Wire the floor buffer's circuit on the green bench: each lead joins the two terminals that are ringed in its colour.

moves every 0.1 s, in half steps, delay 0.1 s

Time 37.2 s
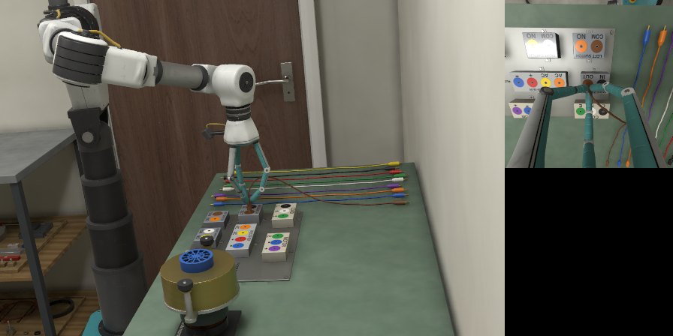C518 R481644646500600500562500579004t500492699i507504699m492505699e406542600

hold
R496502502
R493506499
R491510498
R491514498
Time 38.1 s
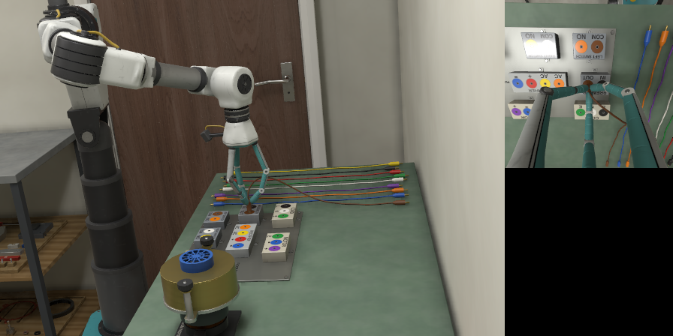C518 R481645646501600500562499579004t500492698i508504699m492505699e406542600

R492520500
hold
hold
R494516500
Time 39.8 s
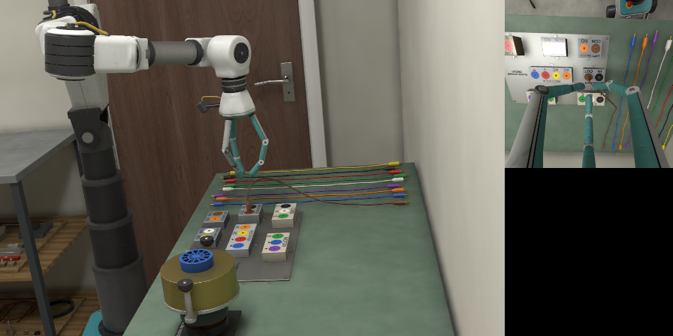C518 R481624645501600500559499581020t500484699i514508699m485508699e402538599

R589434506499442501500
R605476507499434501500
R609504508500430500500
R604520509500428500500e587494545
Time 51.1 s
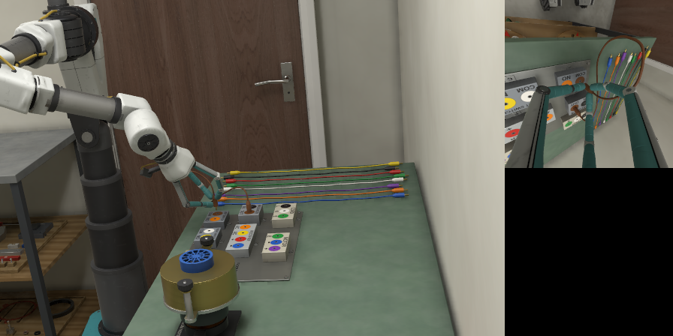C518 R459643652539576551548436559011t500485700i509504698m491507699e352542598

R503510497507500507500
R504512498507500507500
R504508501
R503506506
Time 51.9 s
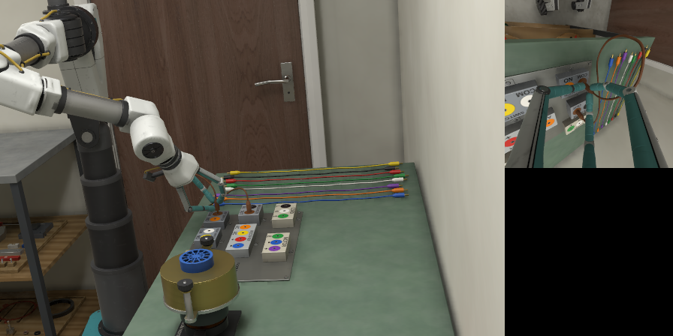C518 R460646652537576554550435557012t500485700i509504698m491507699e356543597

R497508503
hold
hold
hold
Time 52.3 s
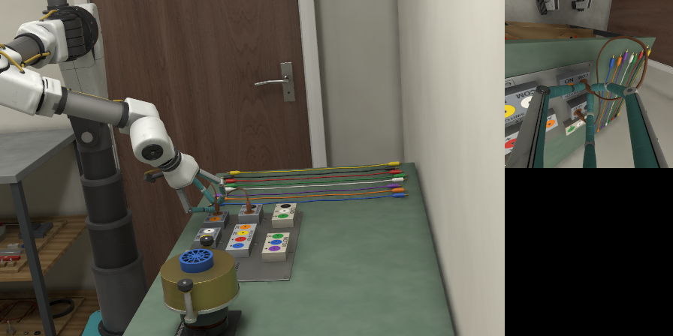C518 R460647652537576554550435557013t500485700i509506698m491509699e356543597

hold
hold
hold
hold
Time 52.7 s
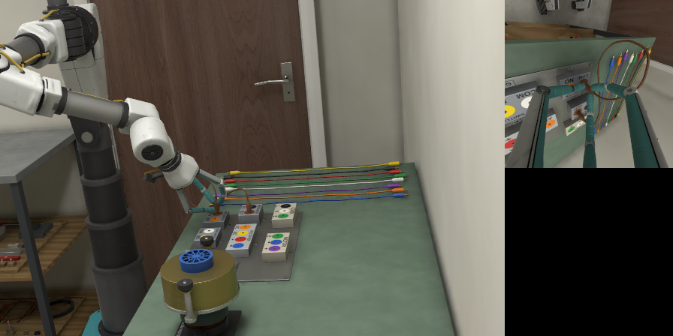C518 R459647652537576554550435557013t500485700i509506698m491509699e356543597

hold
R500504503
R501506501
R500506500
R496506499
R492506500
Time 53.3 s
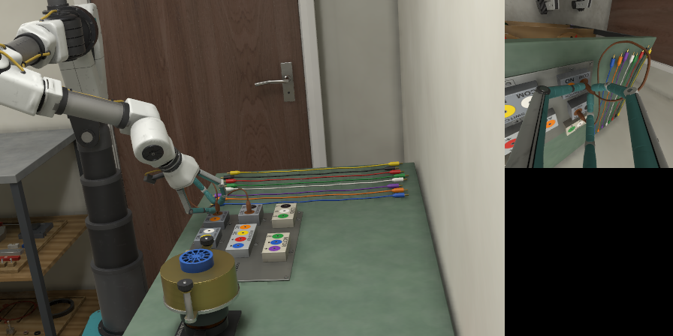C518 R460647651537576554550435557014t500485700i509507698m491509699e357543596

R492506503
R493508507
hold
R500508506
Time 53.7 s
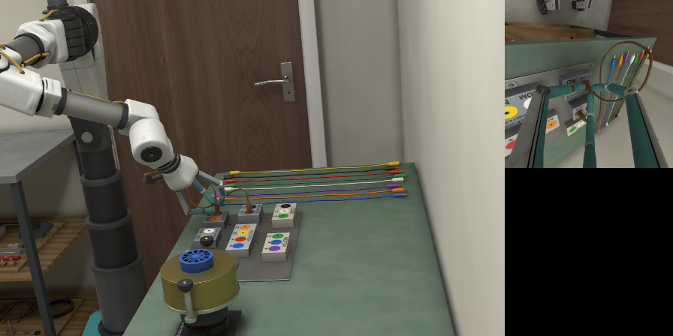C518 R459648651537576554550435557014t500485700i509507698m491510699e356543597

R500508503
R499508501
R499502501
R499496504
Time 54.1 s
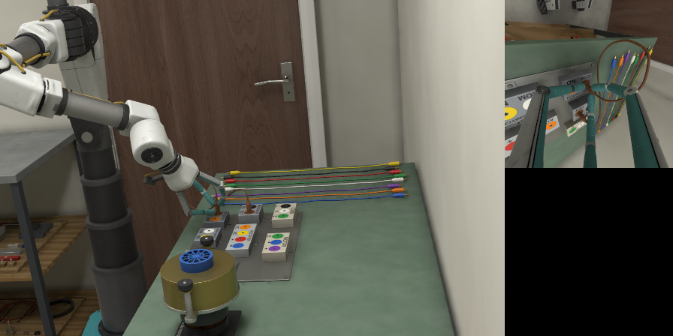C518 R459648651537575554550435557015t500485700i510507698m491511699e357543596

hold
R497496506
hold
hold
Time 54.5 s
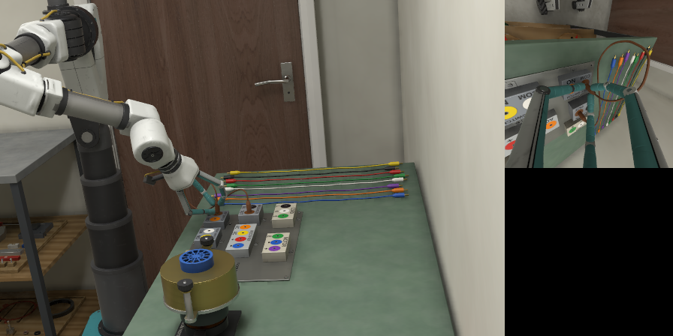C518 R459648651537576554550435557013t500485700i509505698m490510699e357543596

hold
hold
R499496507486498509500i502502501m498497500
R500490511471498520500t500505499i497499500m503494499
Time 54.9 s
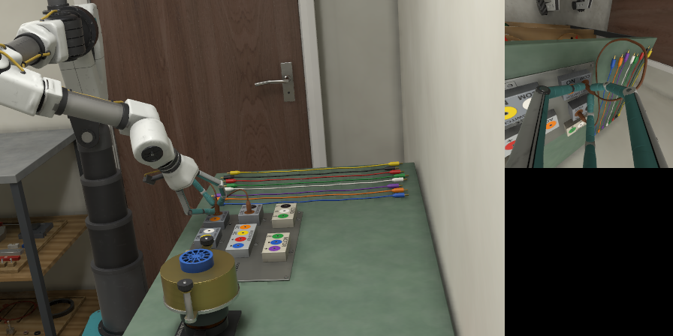C518 R459648651537576554550435557013t500485700i509504698m490510699e356543596

R505486518455496532500t500510497i490495497m509490496
R512482522445498536500t500513495i484491493m517489493
R517482523439498539500t500497501i503504501m499502501
R519482523438500538500i505507502
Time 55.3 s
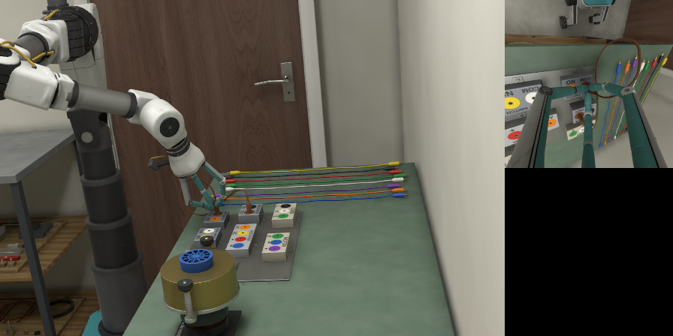C518 R459647652523590537557456570003t500494697i507501698m491503698e365542595

R519484523445500533500i506509503m497505503
R516486521456500527500i504506502m498504502
R509490514471500517500i501502500m499502500
R502492507i499498499m500499499
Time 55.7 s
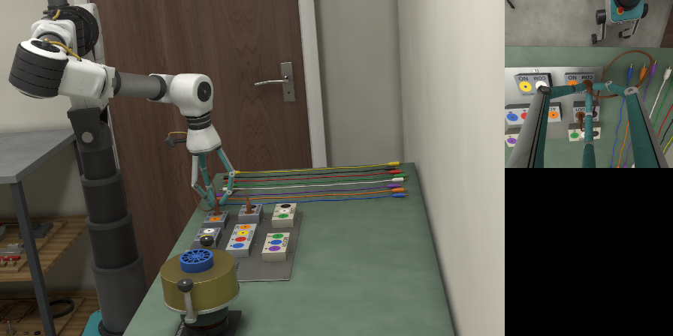C518 R461646654504600507562492578016t500487699i513509700m488508701e389544596

R497496503m501499499
R497496503499500501500
Ri499499500
R499498501
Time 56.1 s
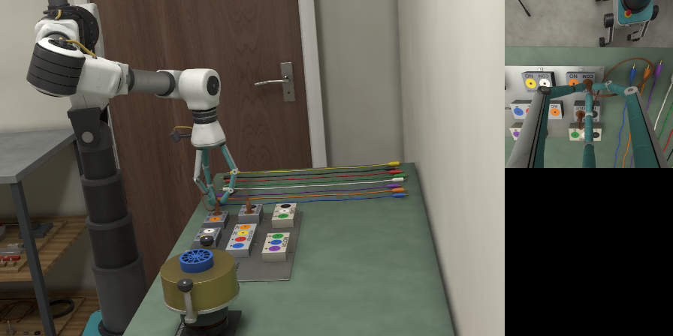C518 R461645654500600500562500578014t500487699i512507699m488507700e394544597

hold
hold
hold
hold
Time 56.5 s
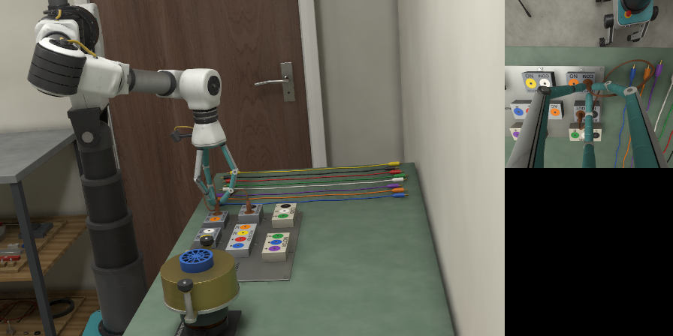C518 R461645654500600500562500578014t500487699i511507699m488507700e395544597

hold
R496498502
hold
hold
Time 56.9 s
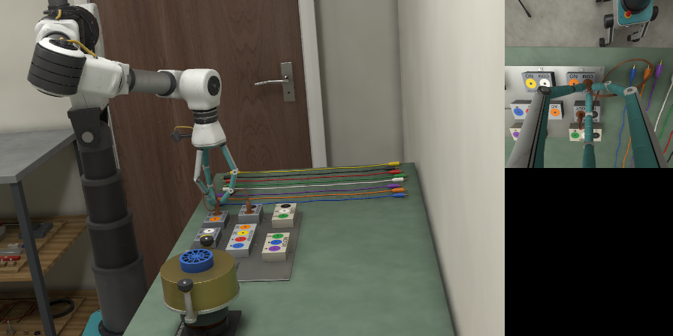C518 R461645654500600500562500578014t500487699i511507699m488507700e395544597

hold
hold
Rt500504500i496498500m505497500
hold
Rt500504500i496497500m505497500
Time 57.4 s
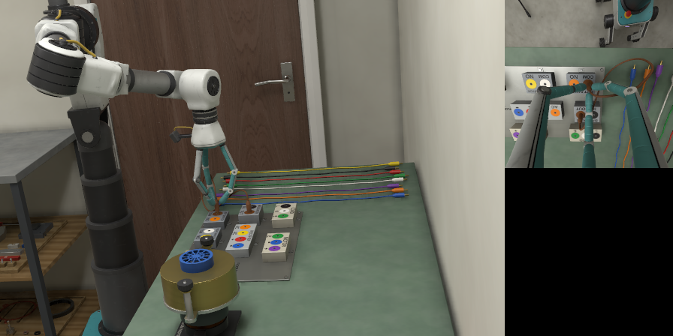C518 R461645654500600500562500578012t500488699i511506699m489507700e394544597

Rt500501500i499499499m501499499
Rt500506498i492495497m508495497
Rt500511496i485492494m515491494
Rt500514494i481489492m519489491
hold
Rt500513495
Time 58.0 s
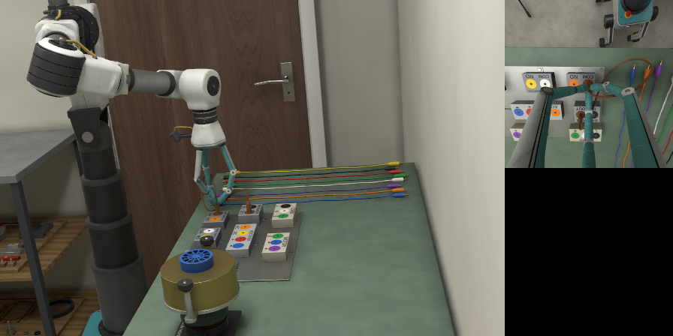C518 R461645654500600500562500578004t500492699i508504699m493504700e394544597

R499500501m518490492
hold
hold
R497504500
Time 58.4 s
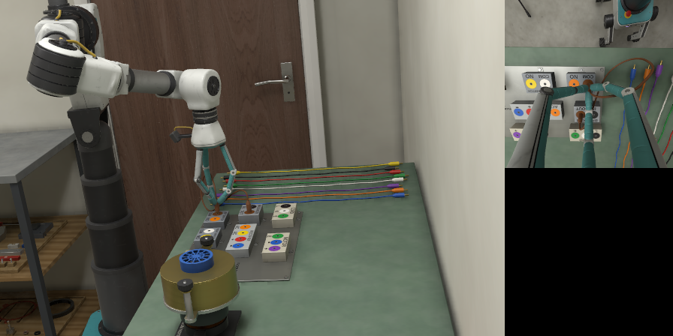C518 R461645654500600500562500578004t500493698i508504699m493504699e394544597

R496506499
R494510497
R494514497
R496518499
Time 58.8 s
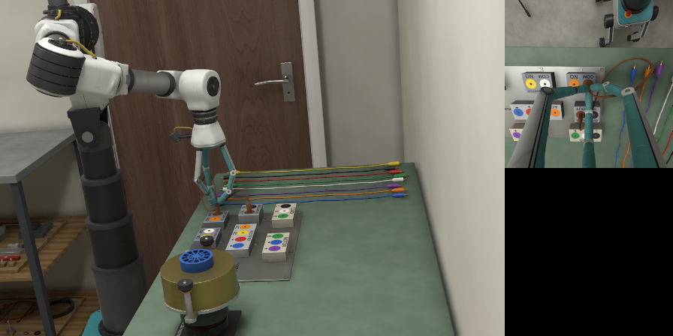C518 R461646654500600500562500578004t500493698i508505699m493504699e394544597

R496522499
R494522500
R493522499
hold
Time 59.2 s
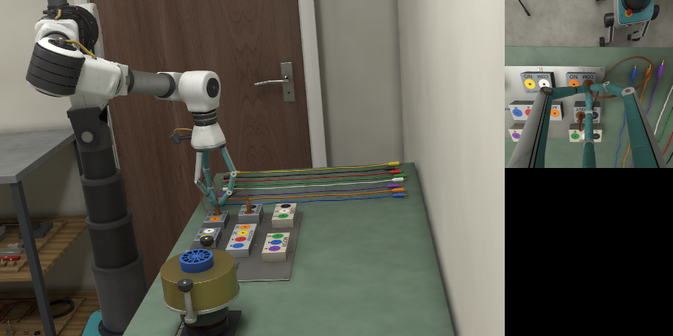C518 R461647654501600500562499579004t500493698i508505699m493505699e394545597

hold
R490522496
R488522492
hold
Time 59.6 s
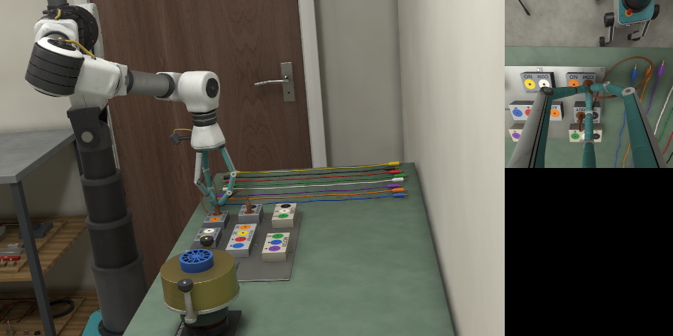C518 R461647653501600500562499579004t500493698i508505699m493505699e394545597

R493520496
hold
hold
R492510500
R492502500t500507498i487493495m513492495
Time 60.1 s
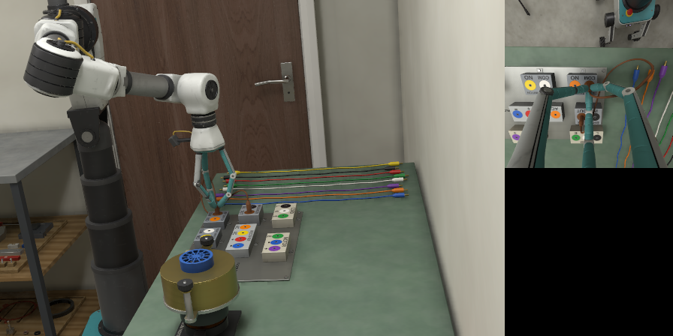C518 R460648653501600500562499579004t500493698i508505699m493505699e393545597

R493500499t500498500i497499498m502498498
R493496499t500491501i505503500m494503500
R492478500t500489502i507503501m493503501
R494450500i507503502m493503501
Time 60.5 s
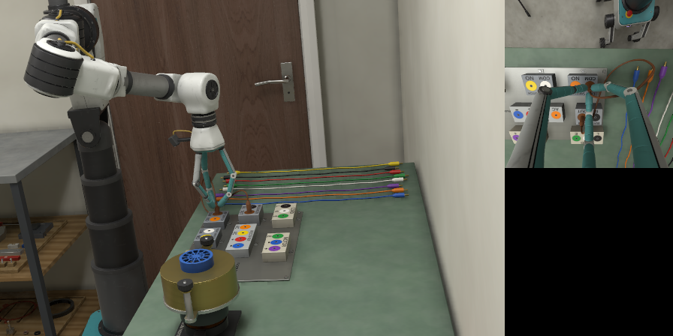C518 R460647652500600500562500578012t500488699i510507698m489507699e393545597

R497406503t500497501i504502501
R499370504499502501500i501500500m499501500
R500358508490514507500
R503364514482526516500i499500500
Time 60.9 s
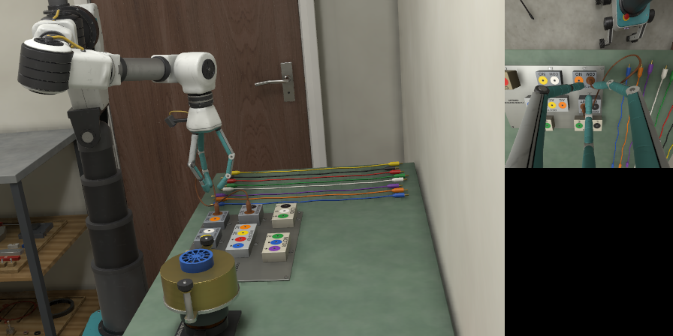C518 R459632652500600500563500578023t500482700i516509700m484509700e390542596

R511390526473542529500
R521416539468552538500
R528448553466558545500
R532474562468560549500
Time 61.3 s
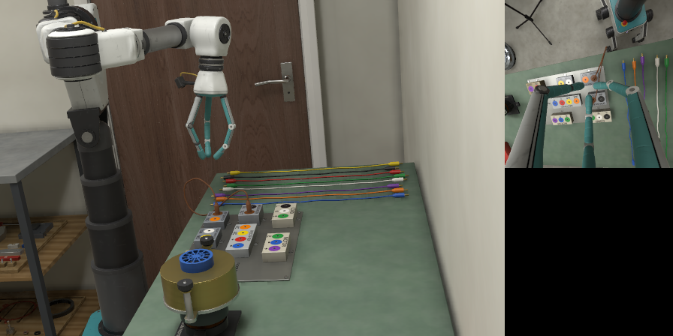C518 R460614655482598487578522559023t500482700i515509700m484509700e404538600

R531498567471560552500
R532514565477562555500
R531530564482562554500
R531542561489560553500
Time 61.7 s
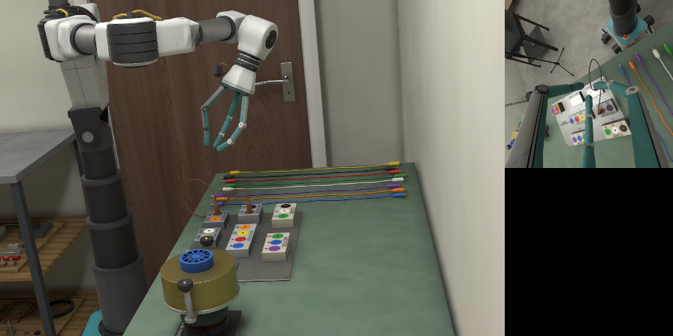C518 R464613666448584485581554524023t500482700i515509700m484509700e431537614

R529564563492552547500e597490595
R528586561497544538500e587500597
R526610557498528523500e571526588
R519630550499516510500e550572570
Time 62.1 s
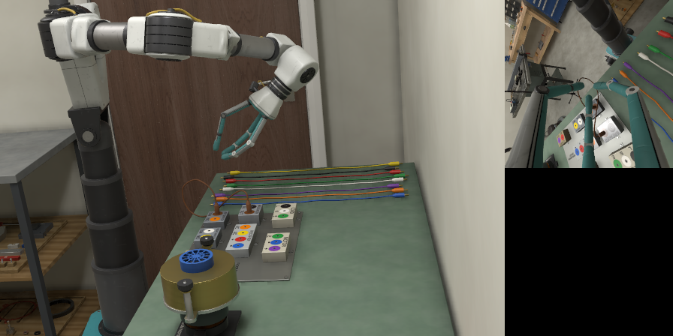C518 R468623677425566501566575500023t500482700i515509700m484509700e448539630

R510630539e535578559
R508612532
R505582524
R502558518
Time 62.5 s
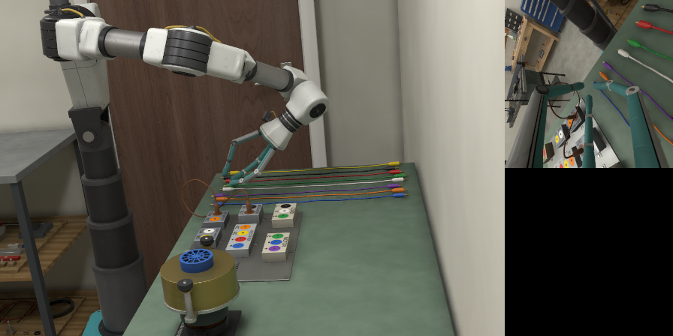C518 R470644684423563504563577497023t500482700i515509700m484509700e456550641

R500530508
R499512504
hold
hold
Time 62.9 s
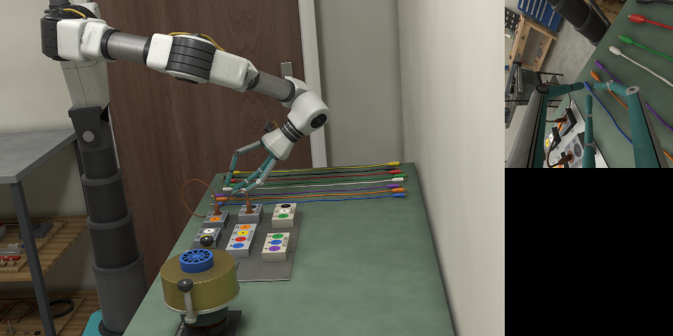C518 R471650685423564504564577497023t500482700i515509700m484509700e457555644

hold
R483506495500502500500
R467516491500506500500
R451530485500508500500
R450536484500510500500
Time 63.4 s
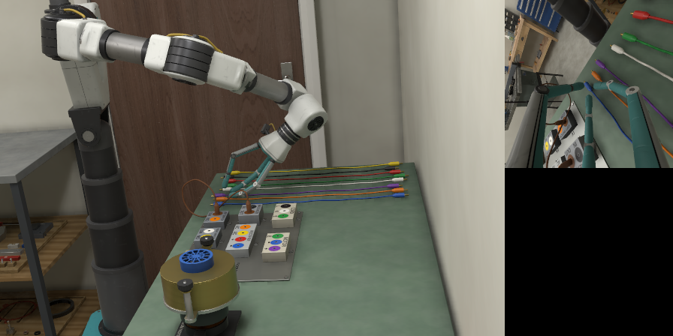C518 R468652684423564505564577496023t500482700i515509700m484509700e456555643

R463538487
R479532494
R492520500
hold
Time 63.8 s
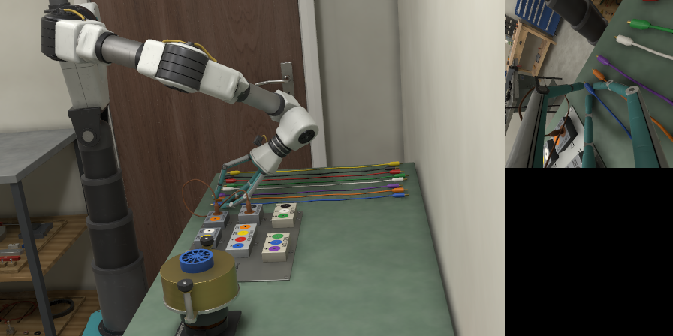C518 R462658682423564508563577493020t500482700i514507699m485507699e452558638

R497504503
Ri501504501
Ri501505501m500505501
Ri502506501m500506501
Rt500502500i483495495m517495495
hold
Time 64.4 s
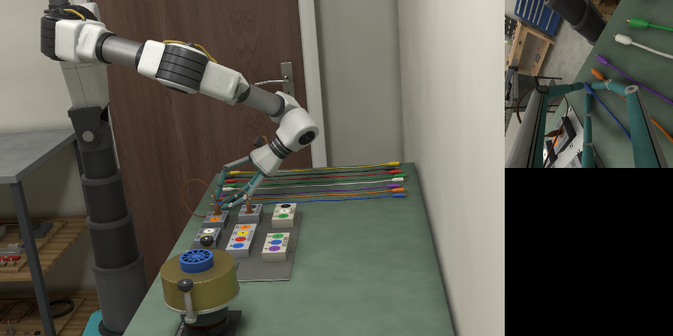C518 R462658682423564508564577493019t500482700i514505699m485505699e452558638

Ri487495496m511496497
R497498503i490500497m510500497
Ri491501498
hold
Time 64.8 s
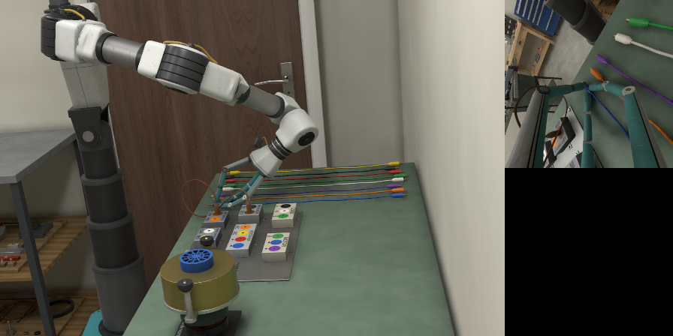C518 R462659682423564508564577493010t500484700i508502697m490502698e452559638

hold
hold
hold
hold
R499490501
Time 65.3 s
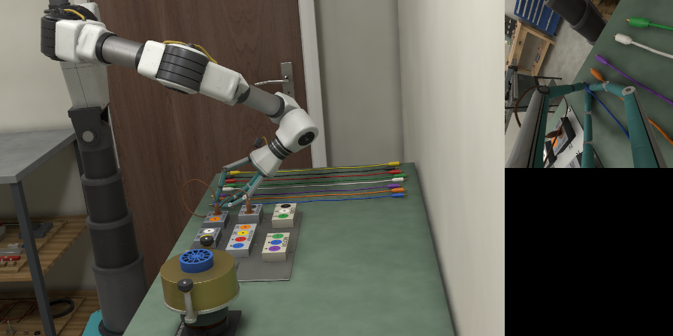C518 R462659682424564508564577493010t500484700i509503698m491503698e452559638

R499482501
R499472501e498480490
R497468503e498478490
R497468503
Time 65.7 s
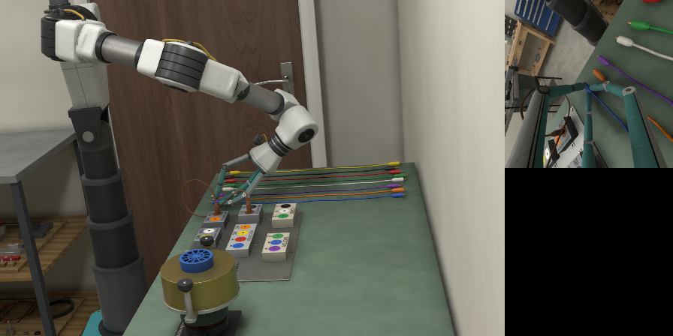C518 R462656682424564508564577493010t500484700i509504698m491503698e452557637

R496472502
R497482500
hold
hold
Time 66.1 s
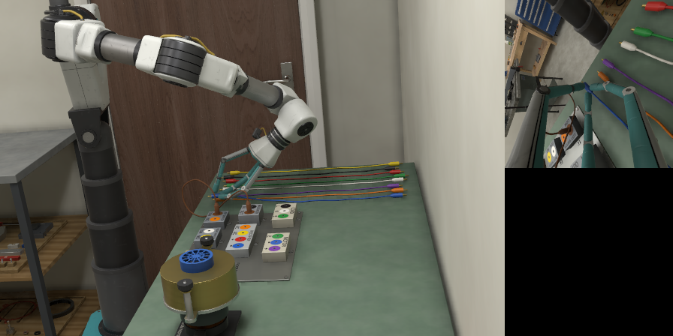C518 R462652682424564508564577493010t500484700i509504698m491504698e452554636

hold
R500474500
R500446494500500497500
R502406489500496489500
R501376482498492479500e462416443
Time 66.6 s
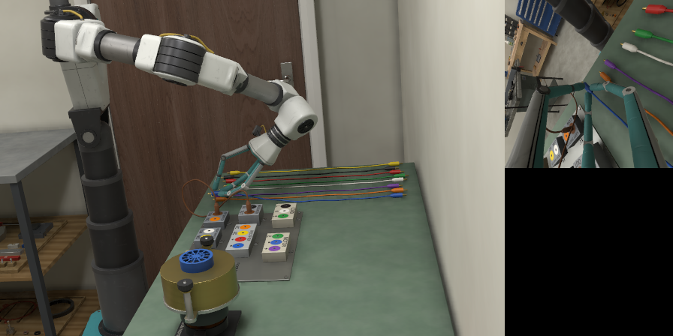C518 R462649682424564508564577493010t500484700i509504698m491504698e451553635

R506362470497488465500e445402430
R508364456497486456500
R513388436498482449500
R518412416499482445500
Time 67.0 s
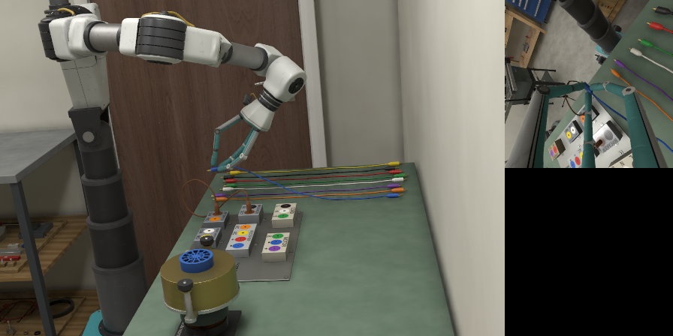C518 R464629677436577503576564496010t500484700i509504698m491504698e443537623

R523442401501480443500
R525466393502480442500
R527482389503480440500
R525490387506480437500
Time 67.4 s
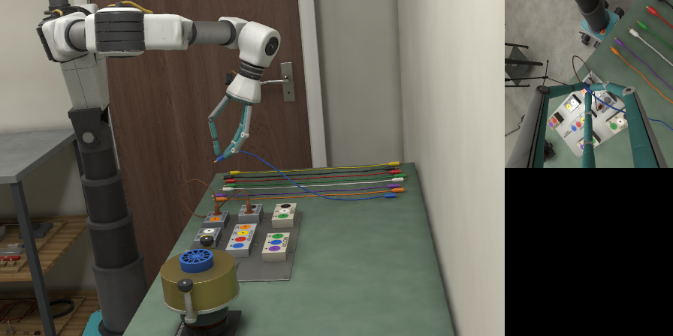C518 R470619661464593498593536506010t500484700i509504698m491504698e423532609

R525494387507480436500
R524496389507480436500
R525498387509480437500
R527500386512480437500
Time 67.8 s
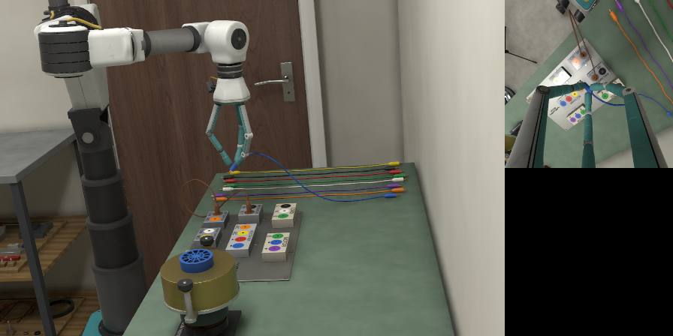C518 R477618641500600501598500518010t500484700i509504698m491504698e397537597

R528500381515482440500
R529504377516482441500e361532503
R532512374516484444500e390530507
R533528376516484447500e421528509
